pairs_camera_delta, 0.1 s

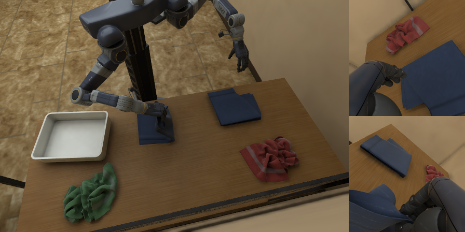R -75 -6 1019, 22 46 86, 96 -28 -9, 2, tips 17 35 124, 22 53 127, 2 52 126, -13 47 122, -27 49 109. L 366 -318 1126, 1 50 86, -37 -80 47, 96, tips 15 12 123, 21 -106 124, 4 -106 125, -13 -107 122, -28 -104 102. Base. Camera 1079, -1 -50 -86

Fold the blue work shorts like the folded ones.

R: position x=-26 y=+9 z=+5 rotation rx=+0.1 ry=+0.4 rz=-0.2 grip=-2 thumb thumb_x=+3 thumb_y=+38 thumb_z=-19 index index_x=-4 index_y=-25 index_z=-12 middle middle_x=+2 middle_y=-11 middle_z=-6 ring ring_x=+0 ring_y=+0 ring_z=+0 little little_x=+0 little_y=+0 little_z=+0 | L: position x=+0 y=+0 z=+0 grip=-1 thumb thumb_x=+0 thumb_y=+0 thumb_z=+0 index index_x=+0 index_y=+1 index_z=+0 middle middle_x=+0 middle_y=+0 middle_z=+0 little little_x=+0 little_y=+0 little_z=+0 | base forward=+0 left=+0 turn_left=+0.0
